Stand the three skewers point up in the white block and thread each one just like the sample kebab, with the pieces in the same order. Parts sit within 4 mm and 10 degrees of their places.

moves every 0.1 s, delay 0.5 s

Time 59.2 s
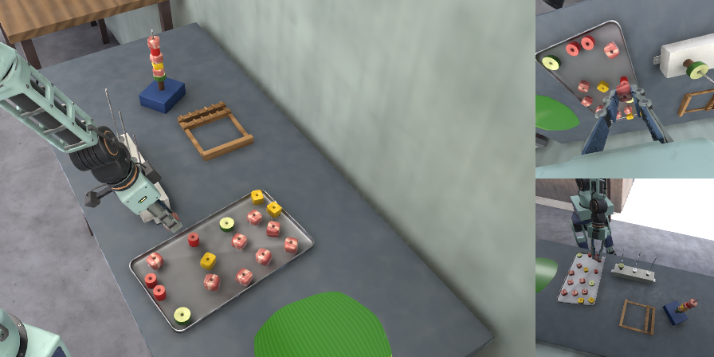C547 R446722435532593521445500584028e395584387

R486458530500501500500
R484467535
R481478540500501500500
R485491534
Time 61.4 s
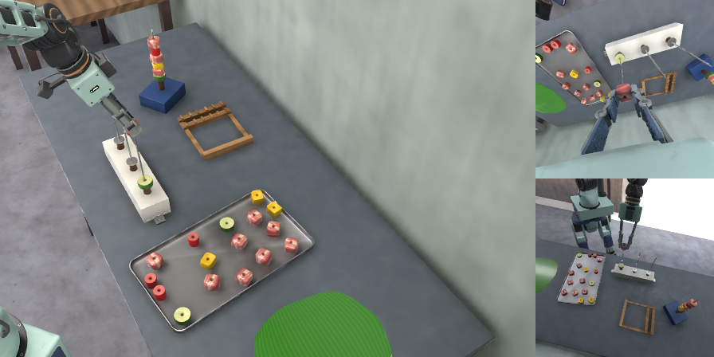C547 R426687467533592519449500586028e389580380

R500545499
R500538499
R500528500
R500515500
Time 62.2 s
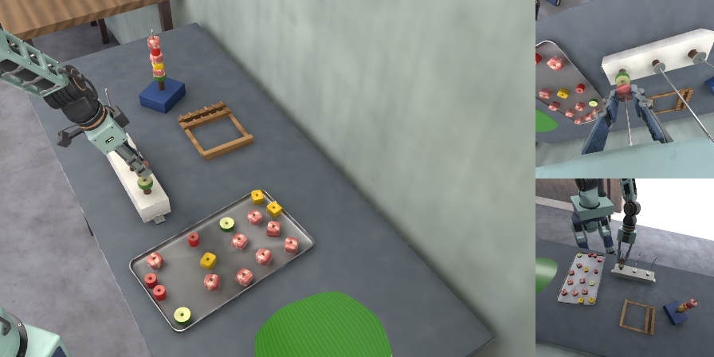C547 R426721468533593519449500586028e387591399

hold
R500500500500500500513
hold
hold
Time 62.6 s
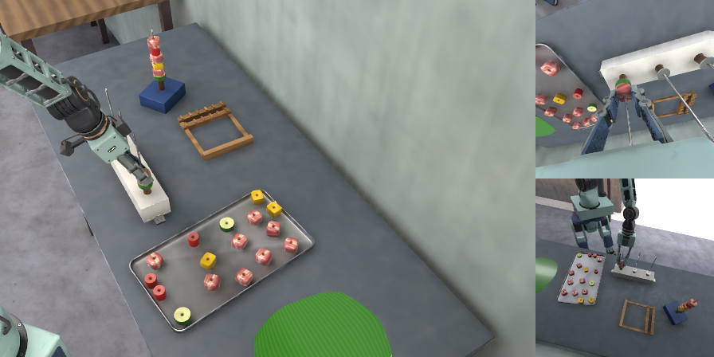C547 R426725467533593519449500586028e386593401

hold
R501492501
R502478501
R511474506
R527482516
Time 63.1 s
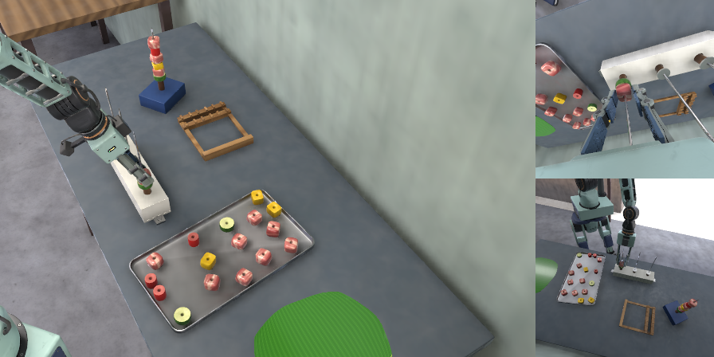C547 R426725467533593519449500586040e387593401

R540493519499500501503
R544500512499499502500
R538505496498495503500
R529510479497490505500
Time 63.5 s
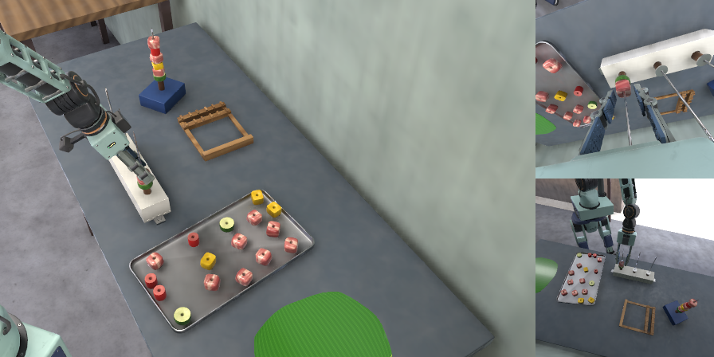C547 R427720468533593519449500586042e387591399

R522514466496487507500
R518516459495487508500
R516517456494488508500
R515517456494488507500
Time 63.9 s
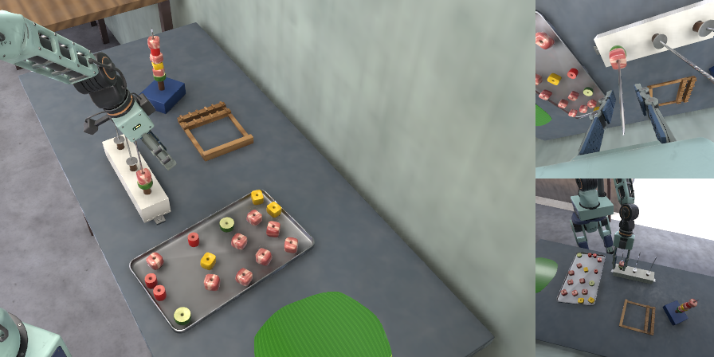C547 R441716474531593518448500586045e398593400

R515517455494487507500
R516518455493487507500
R516517457493488506500
R515517457493488505500
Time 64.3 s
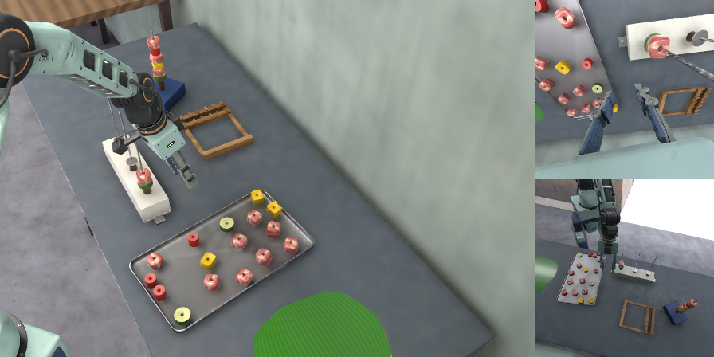C547 R453721461520597516434501575045e414592394

R513514463494490504500e523508486
R510510473495493503500
R506506484496495502500
R502502494
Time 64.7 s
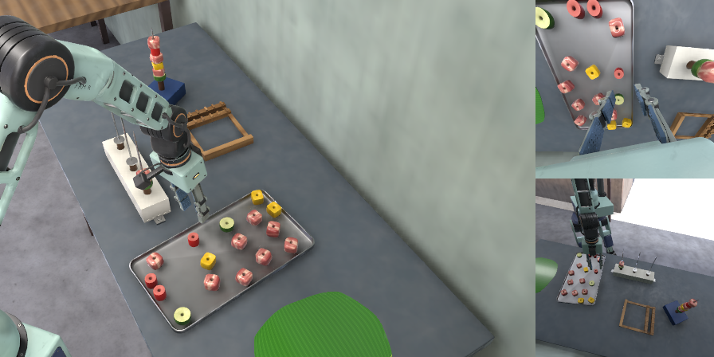C547 R460729442508599510421500562045e428594385

R501500498
hold
hold
hold
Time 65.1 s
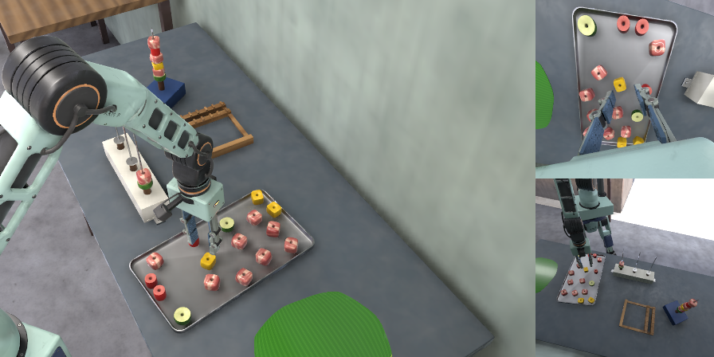C547 R466735426501600501413500549045e438597379

R501511501
R503521501500499500500
R502524501
R501520501
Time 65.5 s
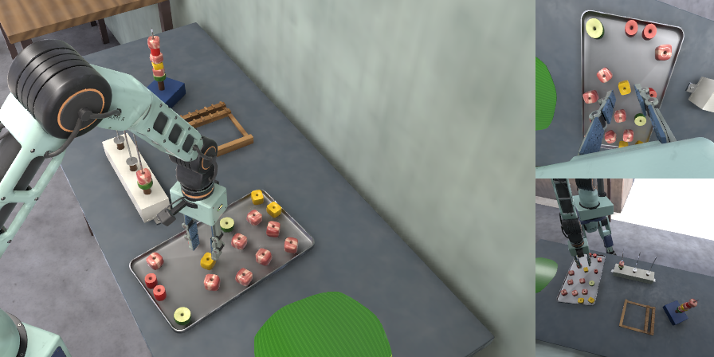C547 R466736424500600500412500547045e439597379

R500515500
R500512499
hold
hold
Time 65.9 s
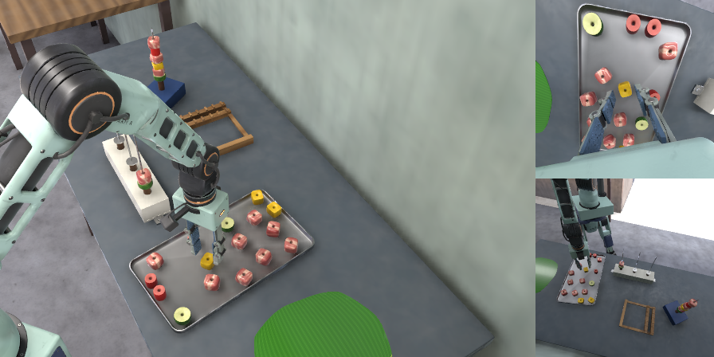C547 R467741425500600499411500546045e441600381

R500500501
R500500501500500500478
R500500500
hold
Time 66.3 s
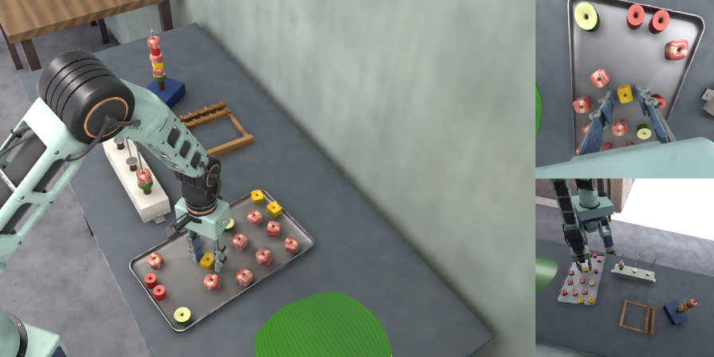C547 R467748425500600500411500547045e443605384

hold
hold
hold
R500497500
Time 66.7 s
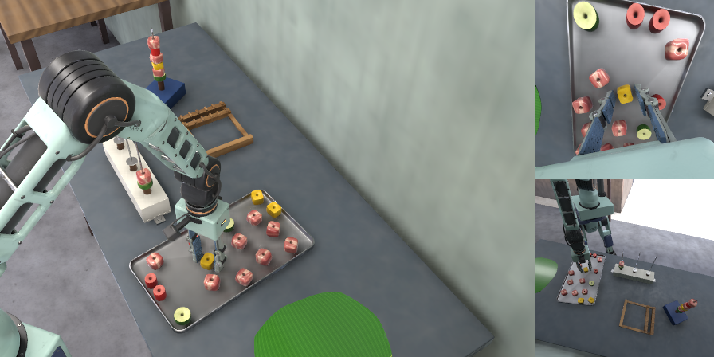C547 R467748425500600500411500547041e443605385

R500484501500503500495
R499470502500506500500
R493461508500507500500
R488457516500508500500
R483458523500509500500
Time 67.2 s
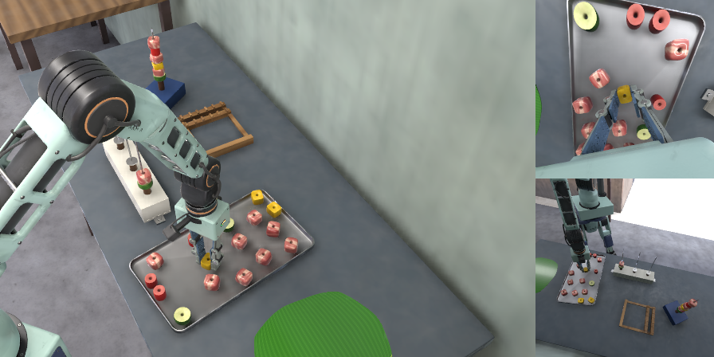C547 R467748425500600500411500547026e443605385

R480459526500509500500
R480460527500508500500
R480461527500508501500
R480461527500509501500
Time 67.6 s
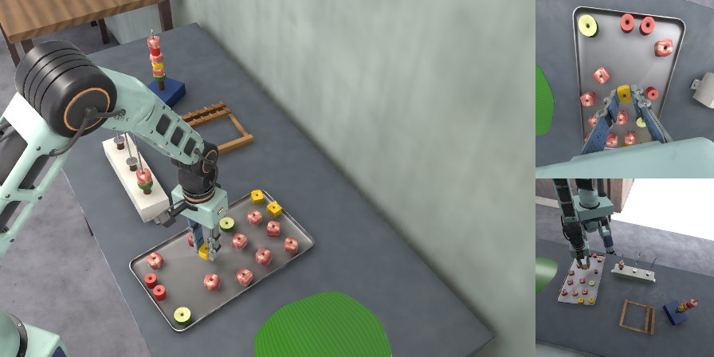C547 R466736426501600500415500553026e438598381

R480461527499509500500
R481461527500508500500
R480460527500508501500e489496500
R479462527500509501500
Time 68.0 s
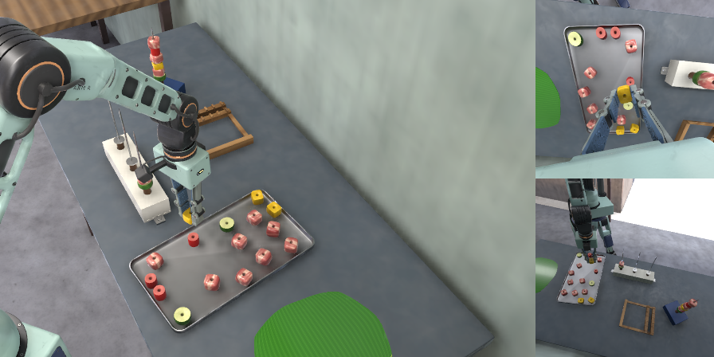C547 R458718437501600500423501563026e426590380

R478465530500509500500
R475475534500509500500
R474485535500508500500
R479495528500506500500
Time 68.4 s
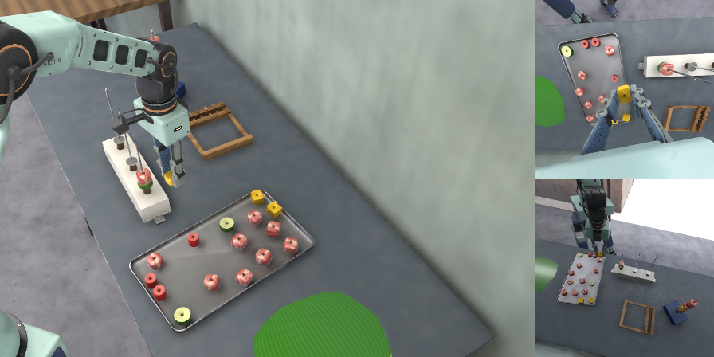C547 R449701448501600500432501573026e418586380

R487500518500504500500
R493502510501502500500
R497501505501501500500
R499501502
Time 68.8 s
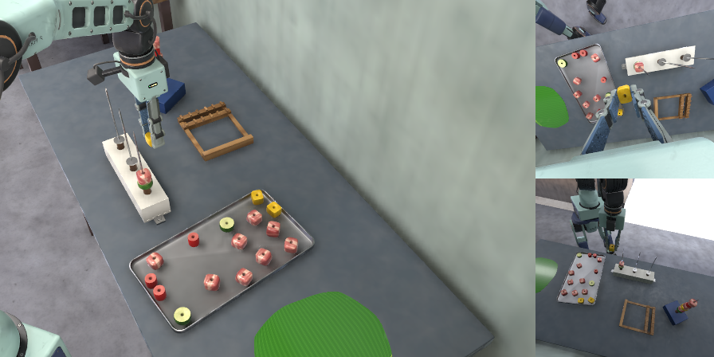C547 R438686461500600500442500582026e413586384

hold
R500500500
hold
hold
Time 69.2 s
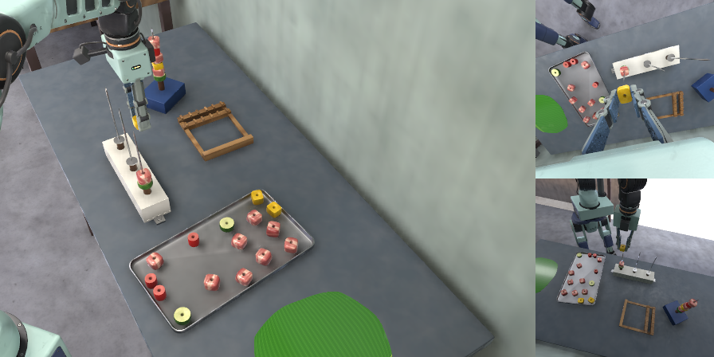C547 R432684470501600500448501585026e412589390

hold
R493502495
R487504491
R489505493
R495508497500500501500
R498511499
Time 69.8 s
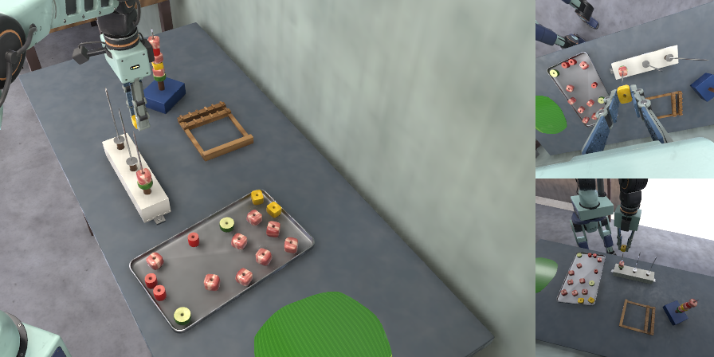C547 R431684471501600500448500586026e412589390

R499514500
R500522500
R500532500
R500541500
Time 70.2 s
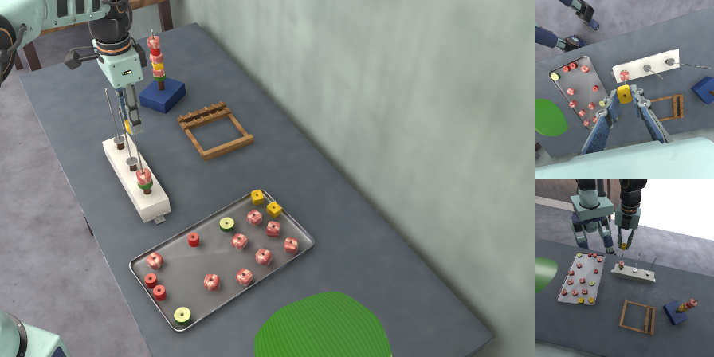C547 R427686468501600500448500586026e410587388

R500546499
R500544499
R500538499e509514513
R500525500
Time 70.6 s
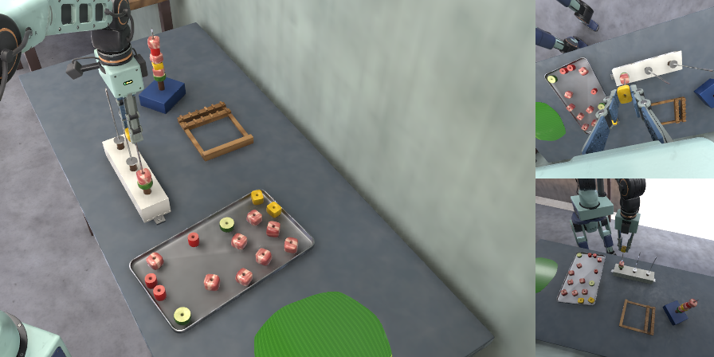C547 R427693468500600500448500586026e411589390

R500514500
R500506500
R500502500
hold
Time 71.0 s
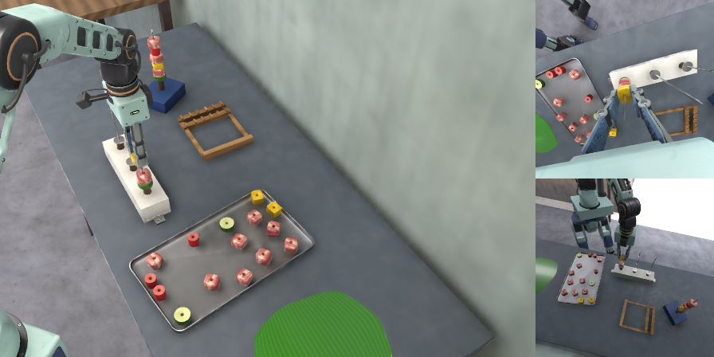C547 R427712468499600500448500586026e414594397

hold
R500501500500500500513
hold
hold
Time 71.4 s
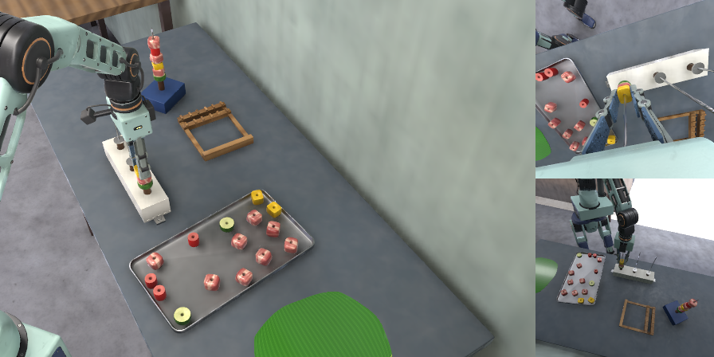C547 R427719468500600500448500586026e416598399

hold
R501492501
R504478503
R514476503500502500506
R529487503499504500500
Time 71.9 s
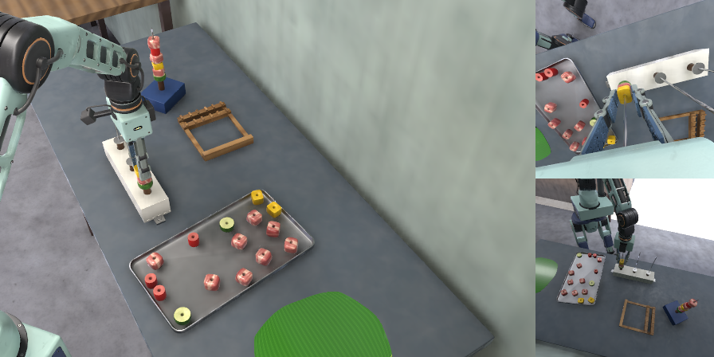C547 R427720468500600500448500586035e416598399

R537500494499506500500
R532510476500510500500
R526514462501512500500
R523516457500513500500
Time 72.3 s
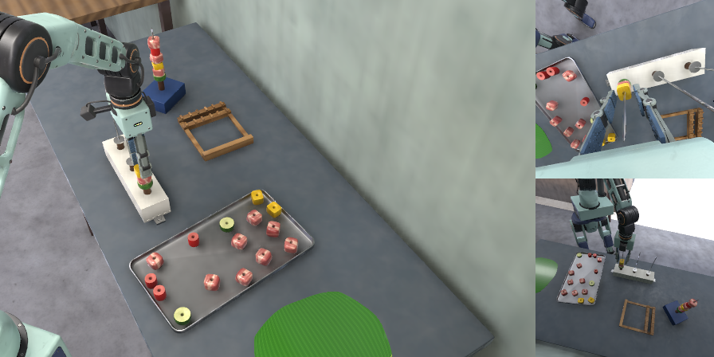C547 R428715468500600500448500586039e415596398

R522517457500513500500
R521516458500513499500
R522516457499513499500
R522517457499513500500
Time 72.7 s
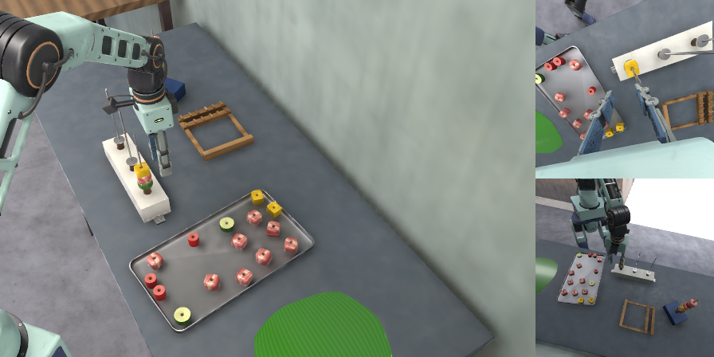C547 R441714465500600500457500590045e420596395

R521517458500513500500
R521516457500513500500e514499486
R522516457499512500500e516501486
R521516459499512500500
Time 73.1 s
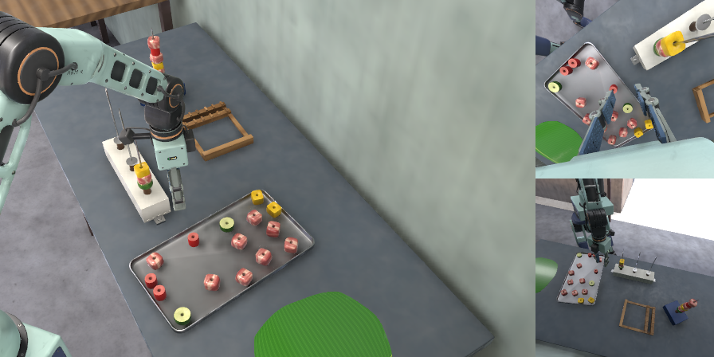C547 R451721446500600501476499597045e422593388

R518514464500511500500
R513510473500508500500
R508506483499505499500
R503503493
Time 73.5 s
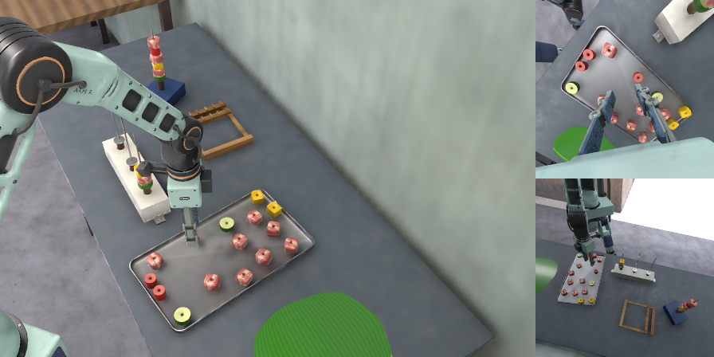C547 R461729427500600500496500600045e428592383

hold
R501500500500500500500
hold
hold
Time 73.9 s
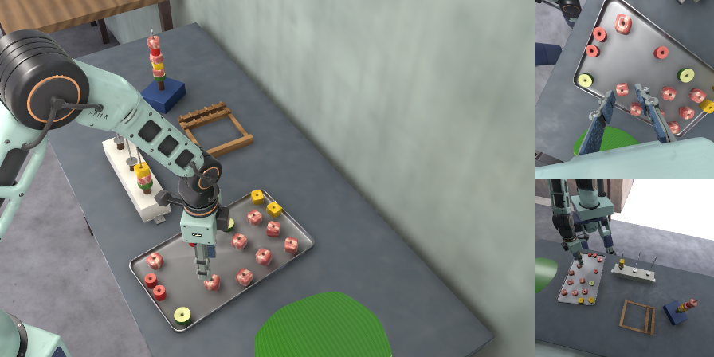C547 R469735412499600500512500599045e434593378

hold
R500510501
R501520502
R501524502
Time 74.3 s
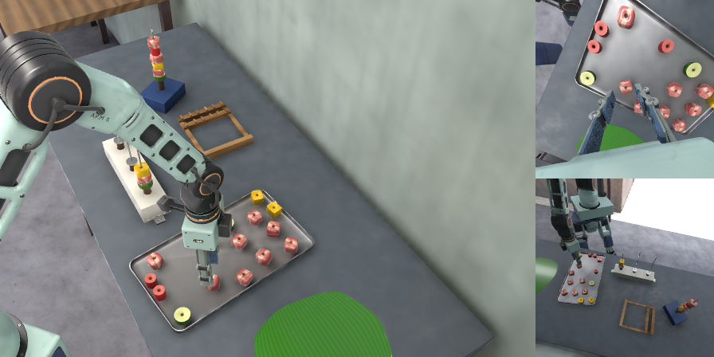C547 R470735410500600500513500599045e434593378

R501521501
R500516500
R500512500
R500506500
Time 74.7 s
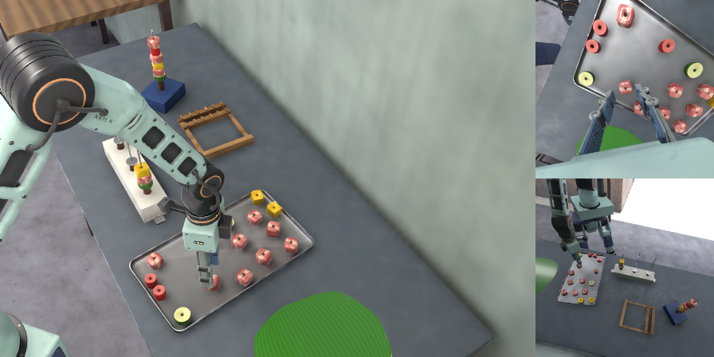C547 R470738411500600500513500599045e435594379

hold
hold
R500500500500500500479
hold
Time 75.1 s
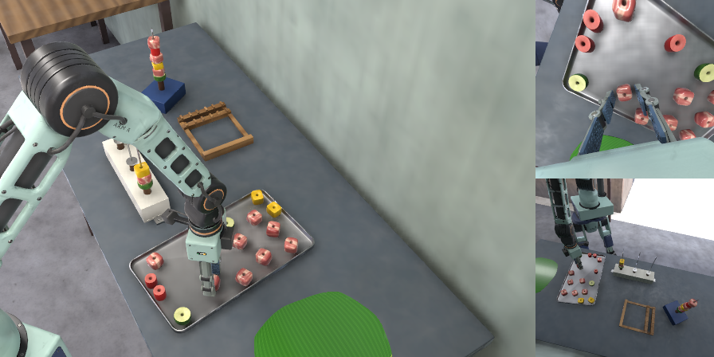C547 R471747411500600500514500599045e439600383

hold
hold
hold
hold
R500497500
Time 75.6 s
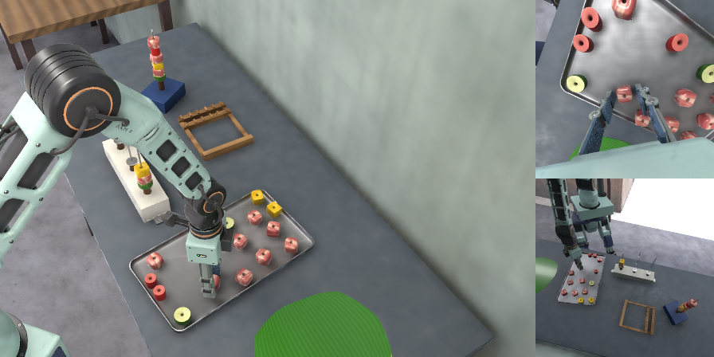C547 R471748411500600500514500599044e440601383

R500485501500497500500
R499471502500494500500
R494462510500492500500
R488460519500491501500
R483462527500490501500
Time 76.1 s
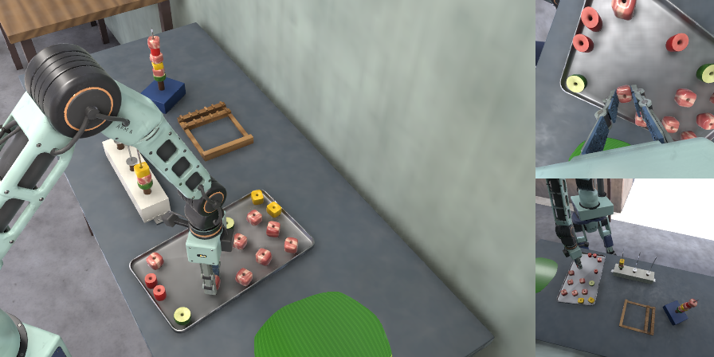C547 R471748411500600500514500599029e440601384

R481464531500490500500
R480465533500491500500
R480465533499491501500
R481466531500491501500
